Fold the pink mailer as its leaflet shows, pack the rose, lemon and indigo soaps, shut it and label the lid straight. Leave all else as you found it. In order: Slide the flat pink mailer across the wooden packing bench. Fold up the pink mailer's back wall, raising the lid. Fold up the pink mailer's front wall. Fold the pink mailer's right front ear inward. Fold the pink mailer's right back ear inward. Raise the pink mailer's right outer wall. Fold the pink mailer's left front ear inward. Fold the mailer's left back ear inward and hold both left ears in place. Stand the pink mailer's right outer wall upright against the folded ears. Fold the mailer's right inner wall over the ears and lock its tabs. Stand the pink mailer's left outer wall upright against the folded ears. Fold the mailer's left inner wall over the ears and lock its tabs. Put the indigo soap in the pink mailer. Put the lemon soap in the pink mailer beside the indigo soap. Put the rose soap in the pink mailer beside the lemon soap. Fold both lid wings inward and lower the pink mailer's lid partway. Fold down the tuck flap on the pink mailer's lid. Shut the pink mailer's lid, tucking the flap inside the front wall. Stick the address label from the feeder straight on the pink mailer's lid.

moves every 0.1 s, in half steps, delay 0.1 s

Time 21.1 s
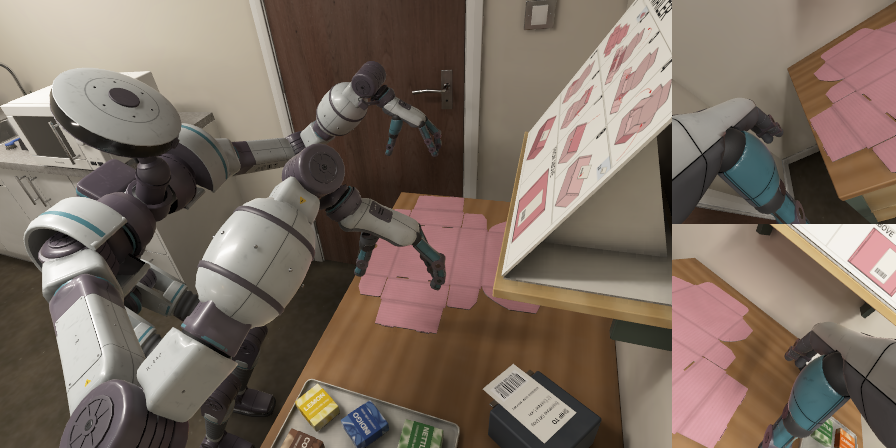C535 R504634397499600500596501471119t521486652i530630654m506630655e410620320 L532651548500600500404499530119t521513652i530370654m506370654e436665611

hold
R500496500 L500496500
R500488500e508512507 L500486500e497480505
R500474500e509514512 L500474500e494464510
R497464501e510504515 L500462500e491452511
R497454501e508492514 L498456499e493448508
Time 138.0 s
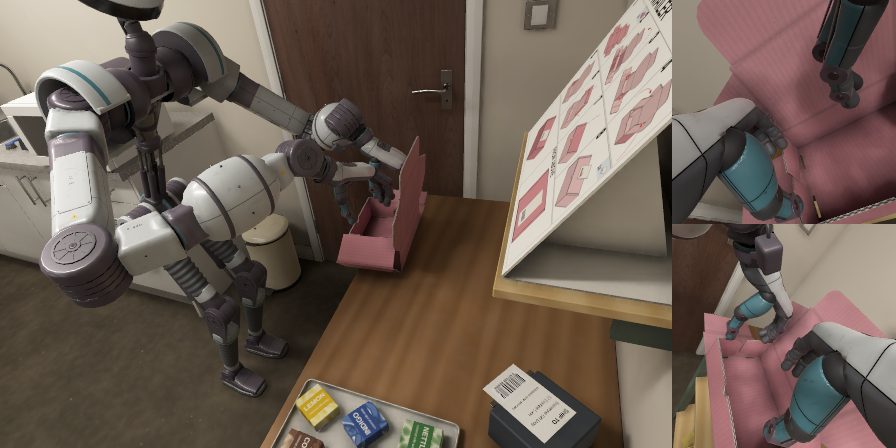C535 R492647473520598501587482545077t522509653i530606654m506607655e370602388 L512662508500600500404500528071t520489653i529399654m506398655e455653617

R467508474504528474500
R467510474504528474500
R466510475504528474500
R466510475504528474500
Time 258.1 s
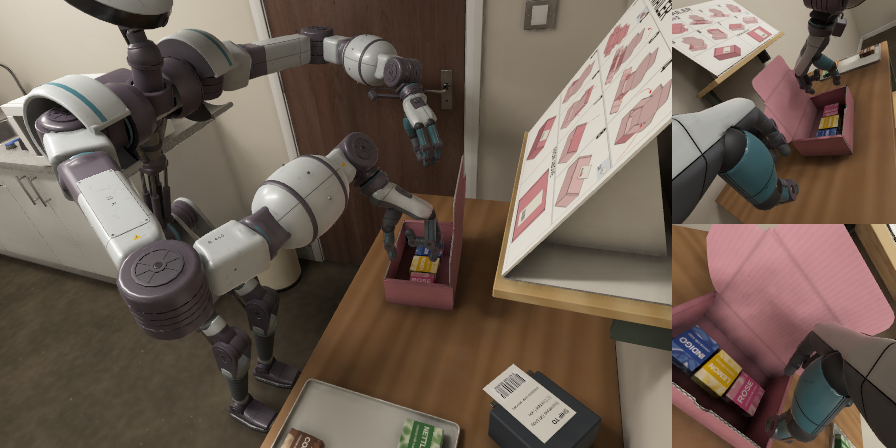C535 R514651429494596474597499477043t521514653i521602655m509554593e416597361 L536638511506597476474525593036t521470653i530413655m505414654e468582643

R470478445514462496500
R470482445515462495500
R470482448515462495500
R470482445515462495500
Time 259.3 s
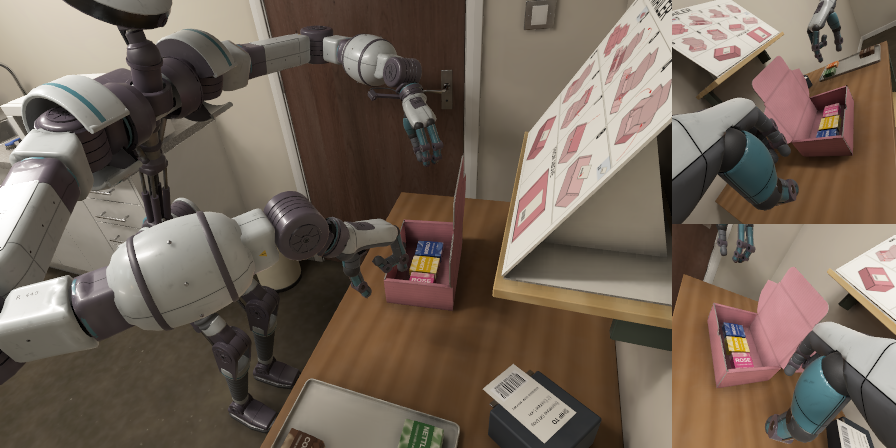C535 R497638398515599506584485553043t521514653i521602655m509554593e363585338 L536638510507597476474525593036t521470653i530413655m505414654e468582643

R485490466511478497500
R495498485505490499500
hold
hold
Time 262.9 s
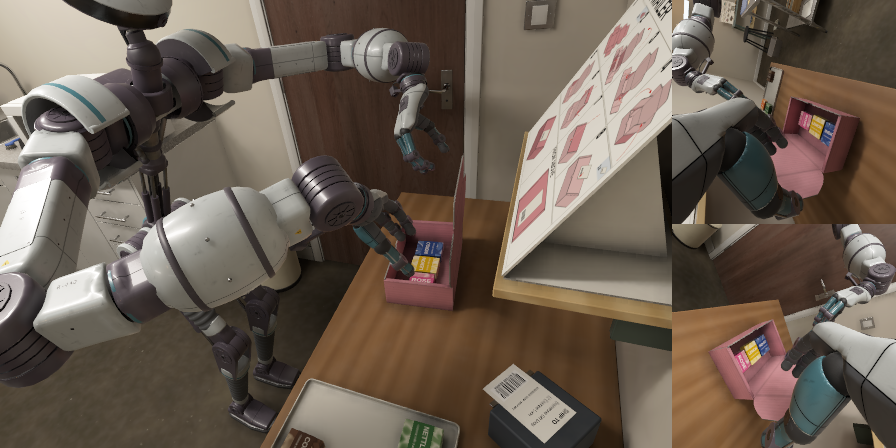C535 R509626405554584495504503600083t521502653i530605654m506605654e378588341 L538625485552579467565489575070t521487653i530397655m506397654e486587622

R517490515485478486500t500509501i500493500m500496500 L516494461506528478500
R520492514484478488500t500501500i500499500m500499500 L528502452506526478500
R527496513484478488500t500503500 L547518440504516486500e537510433
R533498515485478486500i500503500m500502500 L558528437503506495500
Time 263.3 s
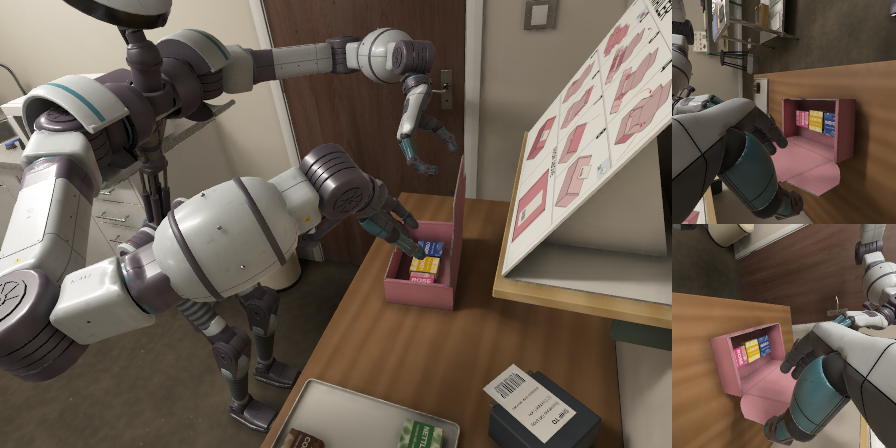C535 R513624408563578496488515598069t521512654i530600654m506602654e383588342 L541624477557572459576475560070t521487653i530397655m506397654e492588614

R543504514487478487500m500501500 L546522457
R552510514490482489500e549504519
R566516513492490493500e559504525
R569520513495496497500e562508529 L497498505
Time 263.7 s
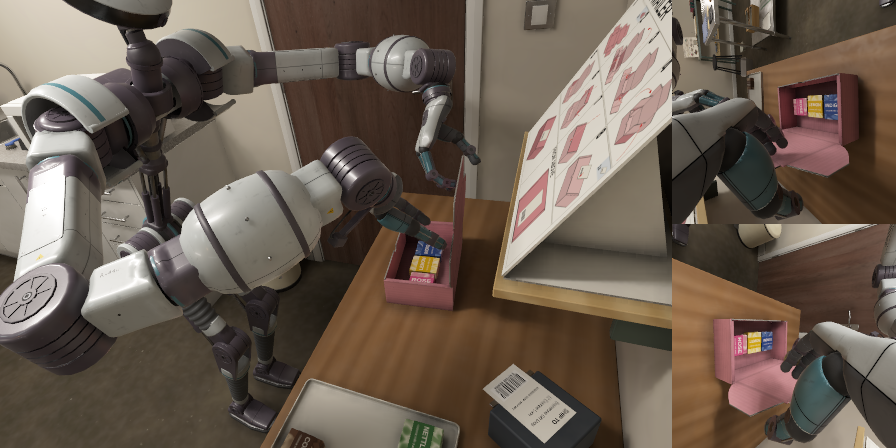C535 R522624411570572499475525594070t521512653i530603654m506603654e391589346 L550628468557571459577472558070t521487653i530397655m506397654e497590603

R548518509e543510521
R521510500e515504506
R502502497 L499500497
hold
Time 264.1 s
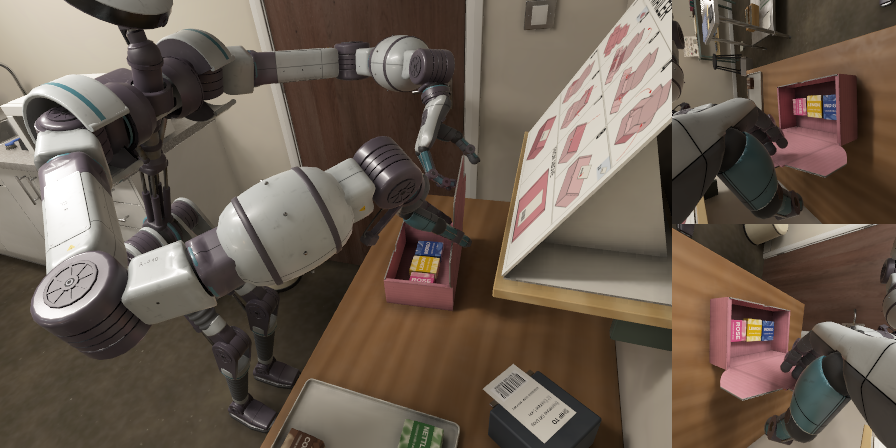C535 R532628413570571499474527593070t521512653i530603654m506603654e400590350 L550628469557571459577472558070t521487653i530397655m506397654e497591604

hold
hold
R501500503 L503504502
hold
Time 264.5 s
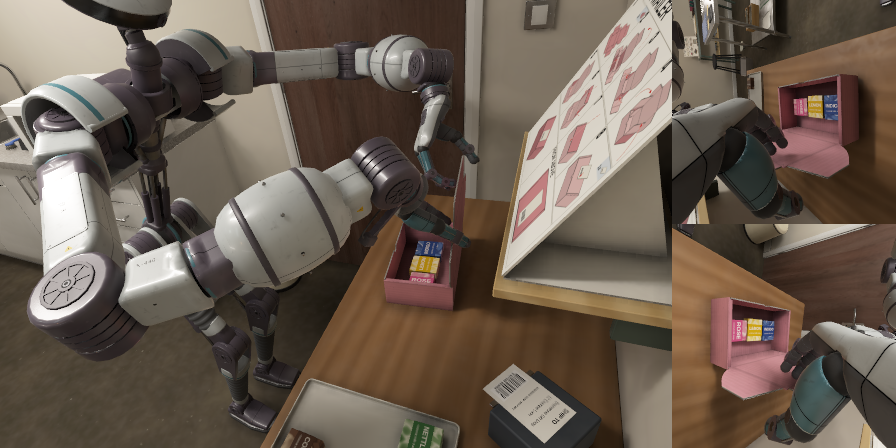C535 R531627412571571499474527593070t521512653i530603654m506603654e400590350 L549628468557571459577472558070t521487653i530397655m506397654e497590604

hold
hold
hold
hold
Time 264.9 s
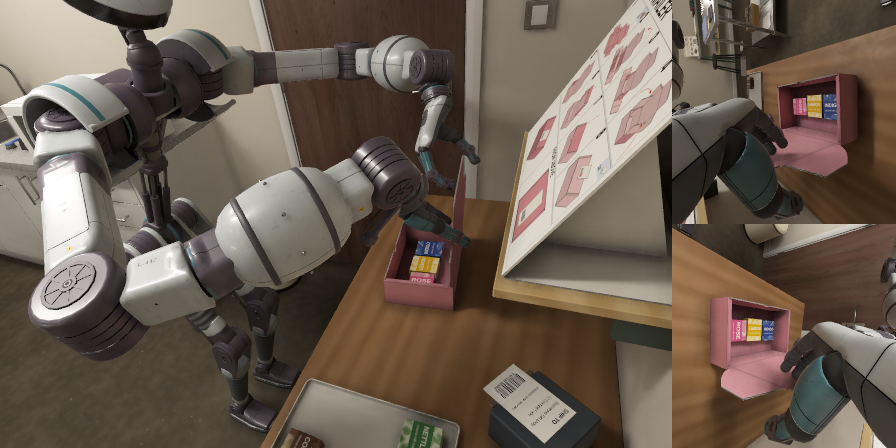C535 R531627412571571499474527593070t521512653i530603654m506603654e400590350 L550628469557571459577472558070t521487653i530397655m506397654e497591604

R501520498500496500500t500504500i500496500m500497500 L504518500501504498500t500495500i500503500m500503500
R503538495497494501500t500507500i500493500m500493500 L505538499503506499500t500491500i500507500m500507500
R503550490496492502500t500510500i500490500m500490500 L505550499504508500500t500488500i500510500m500510500
R503542490t500511500i500489500m500489500 L506542497504506500500t500489500i500511500m500511500
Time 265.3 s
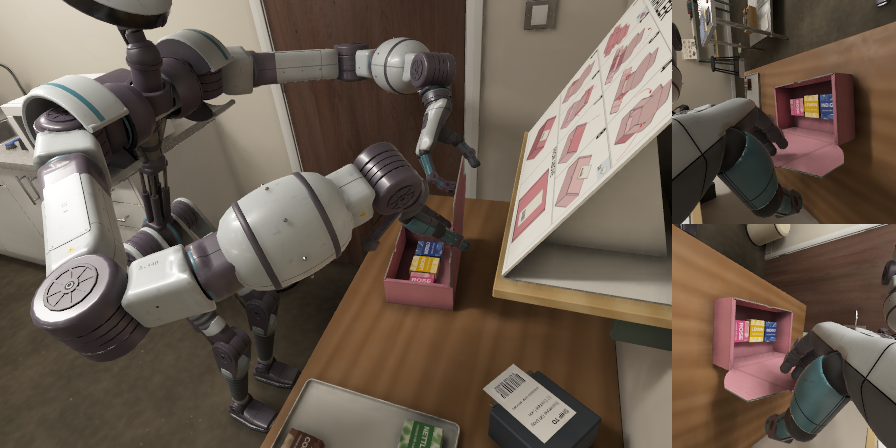C535 R531631412571571500472528592064t521516653i530599654m506600654e400592350 L550632469557571458578471556063t521483653i530400655m506400654e497592603

R497528494503504499500t500510500i500490500m500490500 L502528501497498501500t500491500i500507500m500510500e494506506
R492512498510512494500t500508500i500496500m500502500 L494514503489488503500t500498500i500506500m500505500
R488502500516516493500t500498500i500501500m500501500 L490502508482484503500t501502500i500502500m500499500
R486504501518518492500t501509498i500494499m500495499 L489502510482482503500t502489498i500509498m500503499
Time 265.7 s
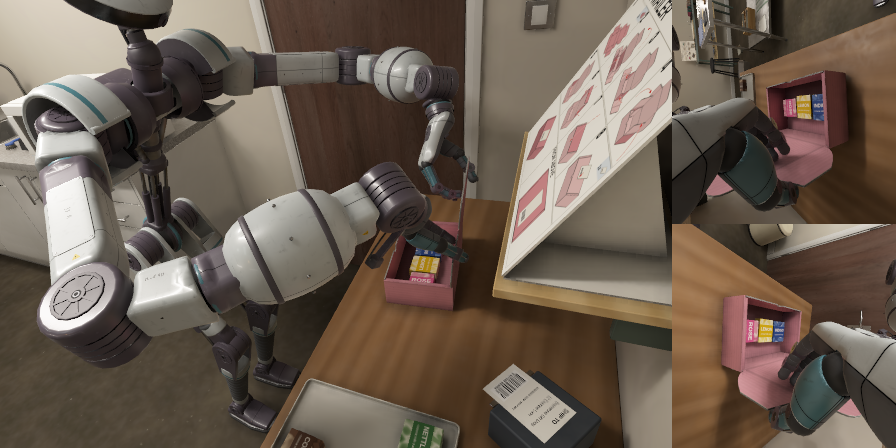C535 R532637411571570500474526593042t521527653i530588654m506590655e398595350 L551638469556571457577473557042t520473653i530411655m506411655e496594604

R489504503515520490500t503523494i500484496m500488497e460512486 L491504507483478502500t503475493i500516495m500508497
R490504501512524491500t504534489i500477493m500486496e461504484 L491504504484476500500t504468490i499520494m500512496
R493506505510524492500t504525492i500486496m500490497 L490506501486476501500t503478494i499511497m500509498
R494504506509522493500t502513497i500493499m500490499 L489504498488478500500t502490498i500505500m500508499
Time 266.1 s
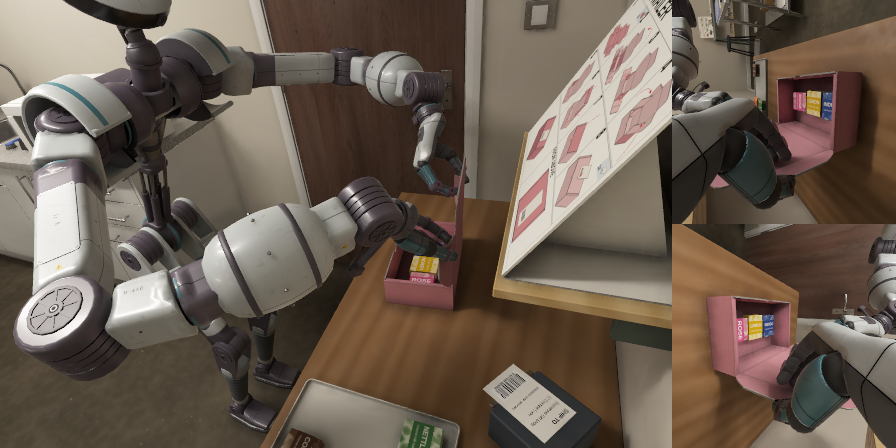C535 R529637411575566497489517598015t522544649i530573651m506584653e391597347 L549638470562567458568481571015t521457649i530427651m506415653e491596611

R496502507509520493500t501502501i500499501m500494500 L493502496491478499500t501500502i500499502m500505501
R499504506507522495500t501497502i500501502m500497501 L493504496491480499500t501503502i500498502m500503501
R498504508506522494500t501496502i500502502m500500502 L493504496491480499500t501504502i500497502m500503501
R498504508505520496500t501496502i500503502 L495504497493480500500t501503502
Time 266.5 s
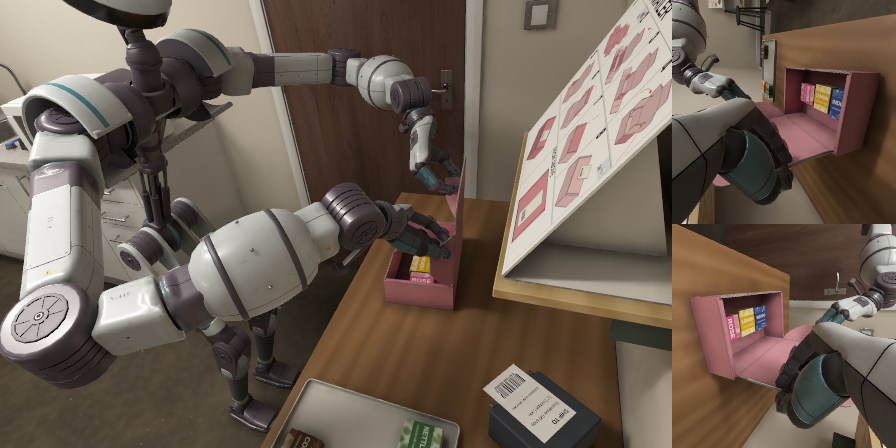C535 R528637412576564489505512599007t521547649i530570651m506578652e386598346 L547638470568564463557487581010t521455650i529429652m506421653e489597614

R499504506506520497500t501496502i500503502m500499501 L496502495493478500500t501503501i500498501
R499504506506520497500 L496504495493478500500t502502501i500498501
R497504510506528497500t502498501i500502501 L492504493492472502500i500498501m499501500
R497504512506534497500t502498501m500500501 L491504492492466502500t502501501i500498501
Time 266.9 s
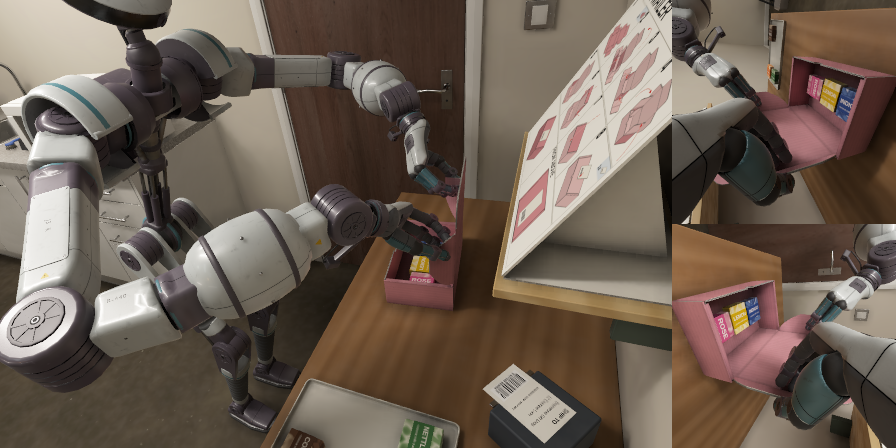C535 R527637413576562481519507598015t520540652i530574654m506577654e384600346 L546638470572562470545491589017t520461652i529426653m506422654e488600615

R497504512508532498500 L493502491492468502500t502501501
R499502509506526497500t502499500i500501500 L495500493493474500500e496530486
R501502505505522499500 L497500494495478501500t502500500i500499500m500500501
R501502505505522499500i500501500 L494500494495478501500m500499501
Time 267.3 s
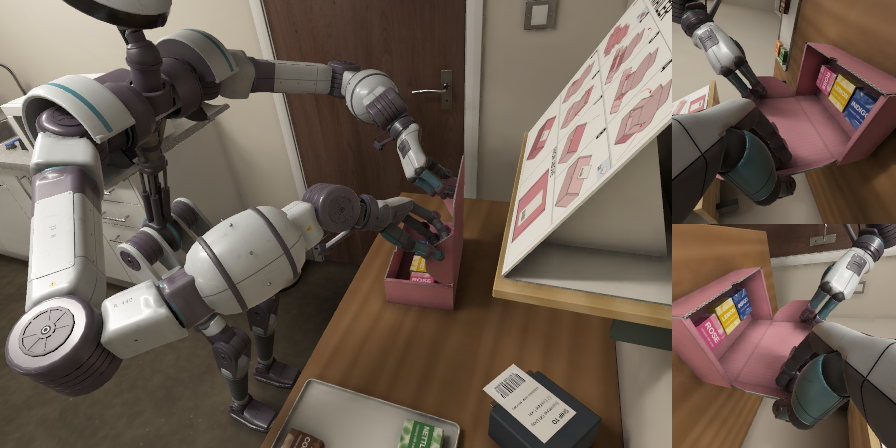C535 R526638415571563469539502592019t519537653i530575654m506577654e384606347 L544639469576563482526497597020t520464653i529424654m506422654e487607612

R499502509506526501500 L494502494495474504500
R500502512506530501500t502500500 L491502492494470506500
R502502513506526501500 L491500488497474505500
R502502513503520502500 L493500489498480503500
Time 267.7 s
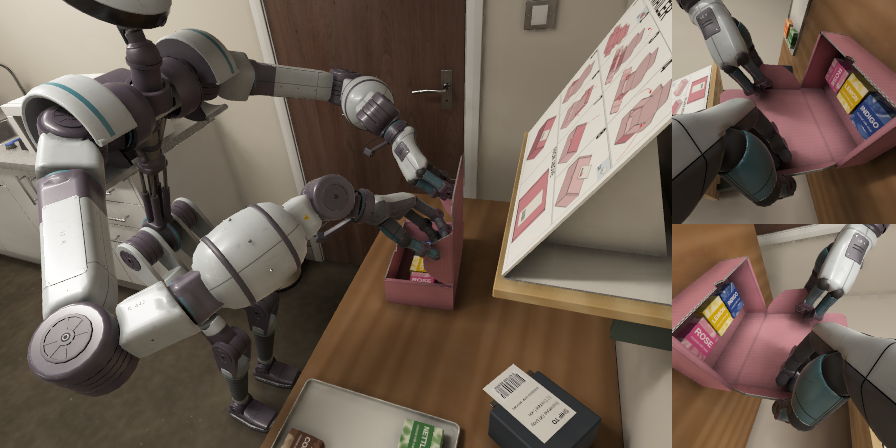C535 R526638417565565460554498584020t520536653i530576654m506577654e386613351 L542639468576565493509501600021t520464653i529424654m506422654e487613608

R502500513501516503500 L493500489501484503500
R501500514501516503500 L491500488501484503500t501500500
R501500514502516501500 L491498488501484503500
R501498514503514502500 L493500489500488504500
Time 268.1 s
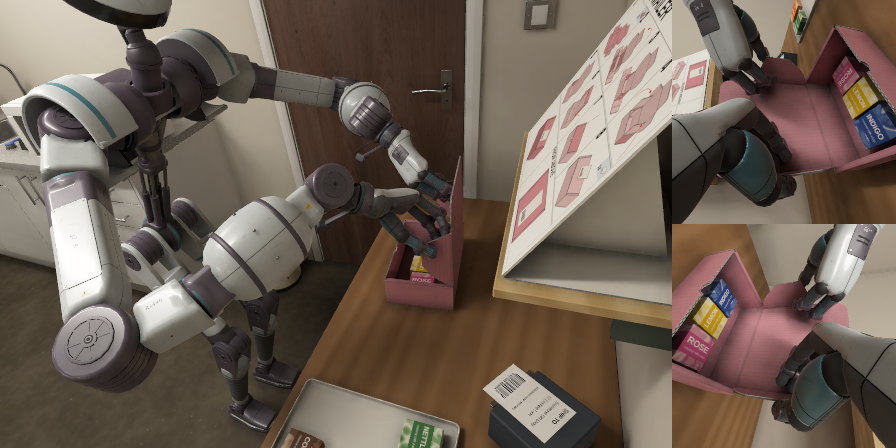C535 R525638419558567454564498577020t520535653i530576654m506576654e390617355 L541639466575566502496501600021t520465653i529424654m506422654e488618601

R501498510502510501500 L492506493504504509500
Re510496503 L491514499506522513500
L493518505507532516500i500496500m500498500
L494520506506534517500t502502500i500493500m500494500
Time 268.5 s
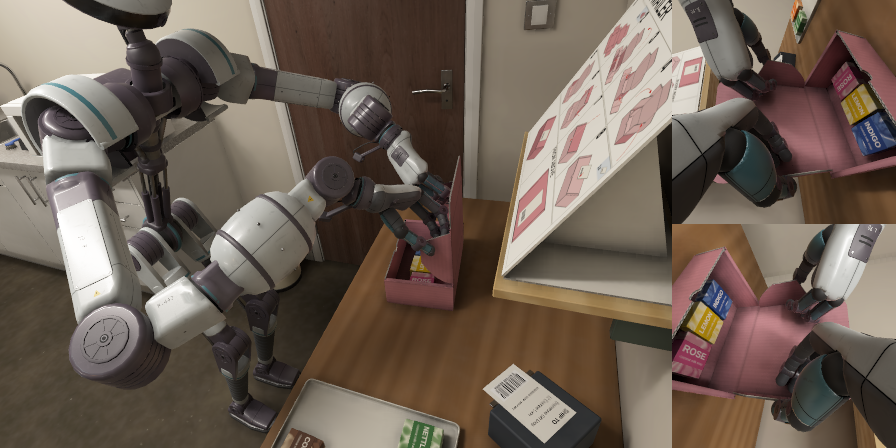C535 R525638420554568451569497572020t520535653i530576654m506576654e393619357 L539640465571570502498499600023t520466653i529424654m506422654e489617600

L495518504505534519500t502505500i500491500m500493500
L495518504507534520500m500494500
L495516501505534519500t502503499
L495518501506534517500
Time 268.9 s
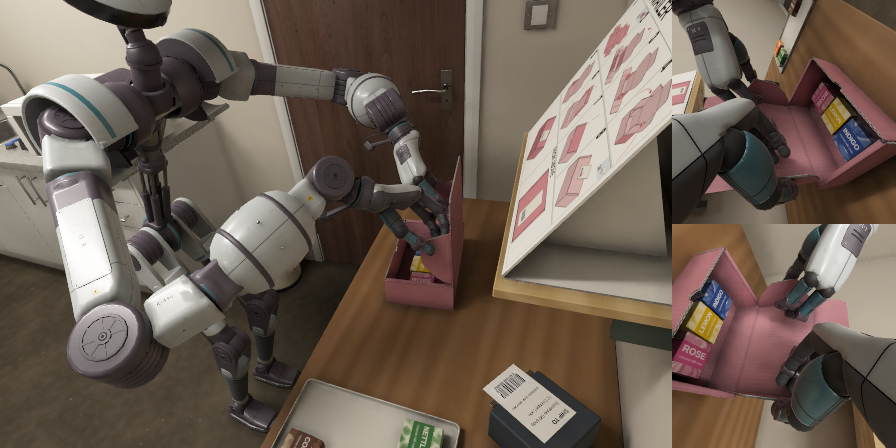C535 R525638420554568450569497572021t521535653i530576654m506576654e393619356 L537644466561579490522496598037t521472654i529415654m506415654e490610605

L495520504506534517500t502499499
L496516502506532517500t502497500
L497510501504520514500
Lt501496500
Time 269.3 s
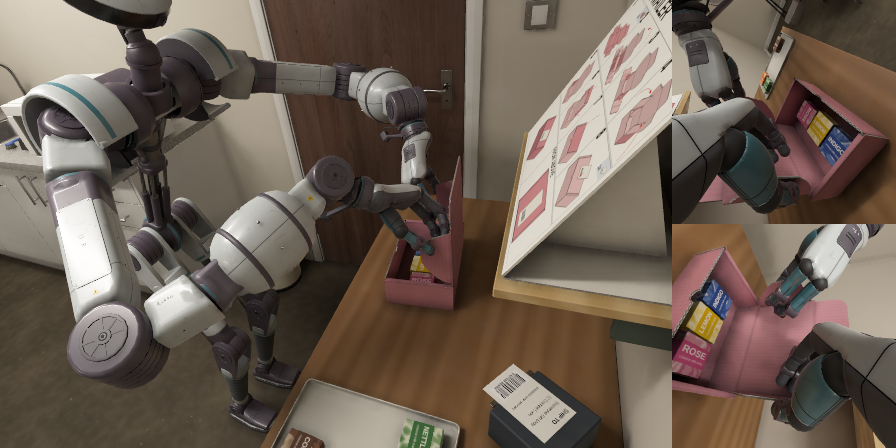C535 R525638420554568450569497572021t521535653i530576654m506576654e393618356 L536648466548586480544496589040t522474653i529414654m506414654e491607604

Lt500496500
Lt500495500
hold
Lt500496500
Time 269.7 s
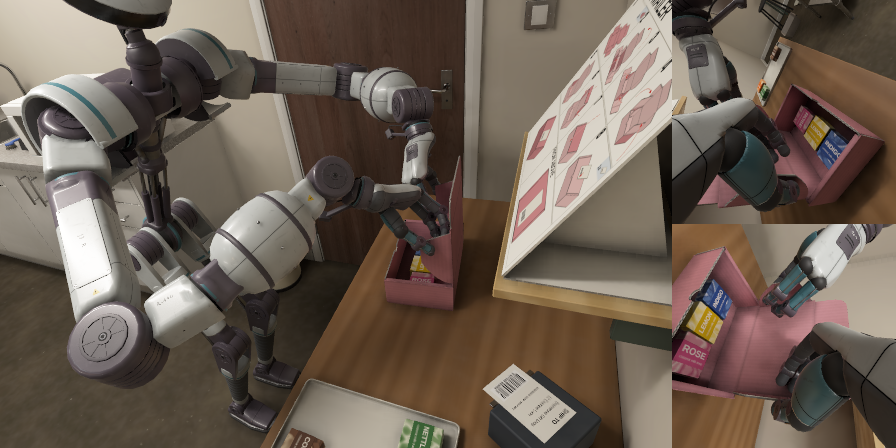C535 R525638420554568450569497572021t521535653i530576654m506576654e393618356 L536648466544587479547497588038t522472653i529414654m506414654e492607604

hold
hold
hold
R499500502503490511500t501503500 L500502500501500498500t500499500i500502500m500503500
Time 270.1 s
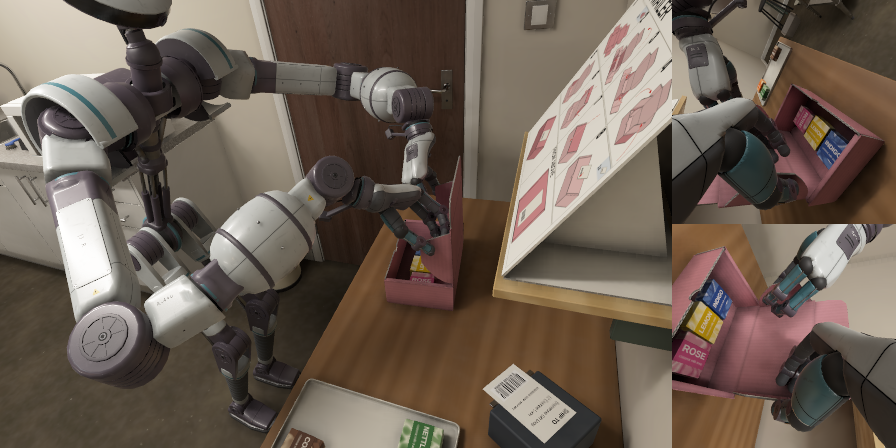C535 R525638420554568450569497572021t521535653i530576654m506576654e393618356 L536648466544587479547497588036t522470653i529414654m506414654e492607604

R497500501507478520500t501506499i500498499m500499499 Li500504500m500505500
R496496500509474524500t502510498i500495499m500498499 L500502500500498496500m500505500
R496498500511474525500 Li500504500m500505500
R496498502511474525500 L500502500501498498500i500504500m500505500
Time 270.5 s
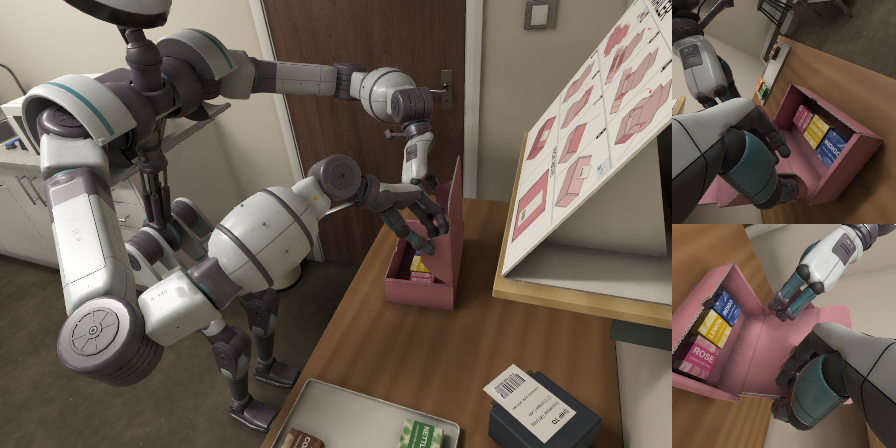C535 R525638421552575459560502580017t521538653i530574653m506575654e393612354 L536648466546587480547496588033t522471654i529417654m506418654e492607604

R497498501511474525500t501506499i500498500m500498500 L500502500501500498500m500505500
R497498501511474525500 L500502500502500497500i500504500m500505500
R497498501510474527500t501505499i500498500 L499502502502498497500i500504500m500505500
R499498502510474527500t501506499m500498500 Li500504500m500505500e502494504
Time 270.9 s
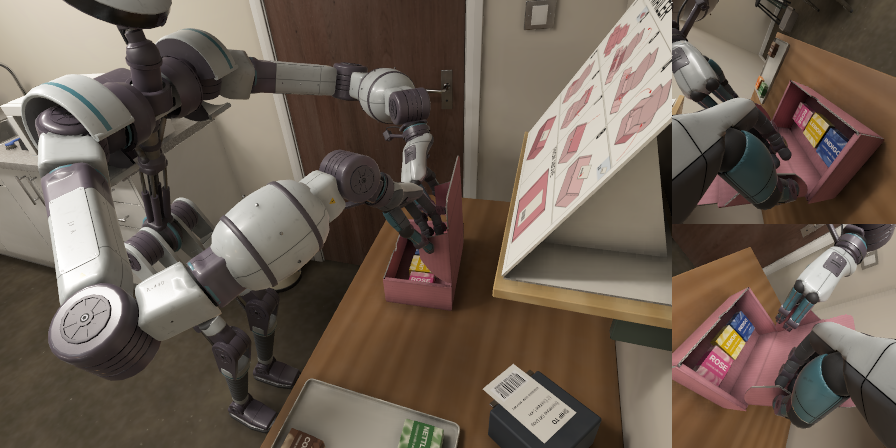C535 R523638421545585474544505590009t522542652i530570653m506573653e396605352 L536649466548586481546494589028t522471654i529421654m506424654e492607604

R498498503511474525500i500498500 L500502500499498497500i500504500m500505500
R498498503510476522500m500498500 L502502501i501504500m500505500
Rt500505499i500498500m500498500 L500500500501500498500i501504500m500505500
R501502503501496505500t500505499 Li500504500m500505500
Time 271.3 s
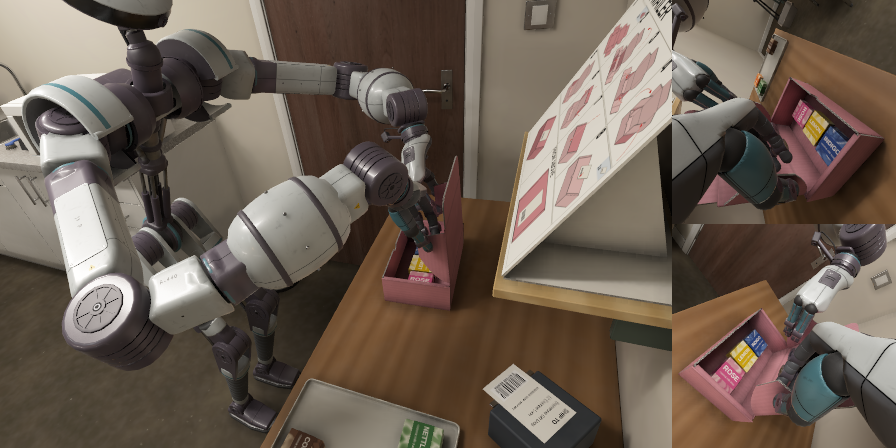C535 R522638422533593487526504597005t522544652i530568653m506571653e402603354 L536649466550585482545493589022t522471654i530426654m506430655e492606604

Rt500506499i500498499m500498500 Li500504500m500504500
Ri500497499 Li500504500
R500500500500500500500t500507498 Li500505500
Rm500499499 Lt500495499i500503500
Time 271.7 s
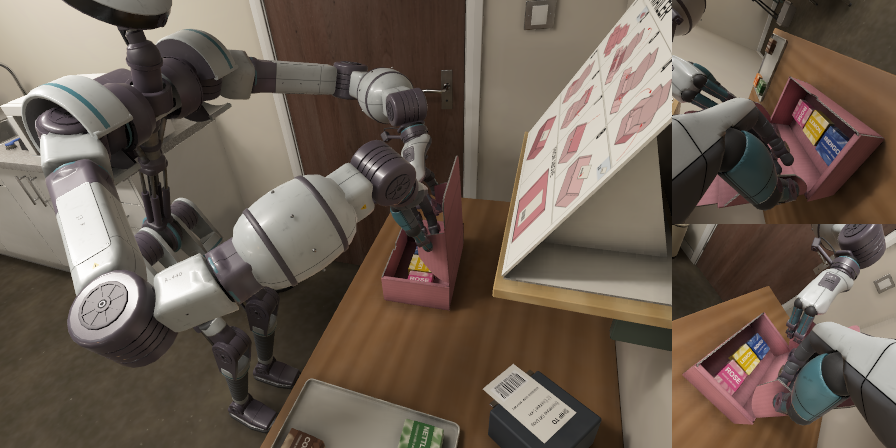C535 R522638422532594489524504597004t522545652i530568653m506569654e403603355 L535649466550585482545492589018t522471654i530431655m506435655e492606604

Rm500499500 Lt500491499i500501499m500501499
hold
Lt500492499m500502499
Ri500496499 Lt501491498i500502499m500503499
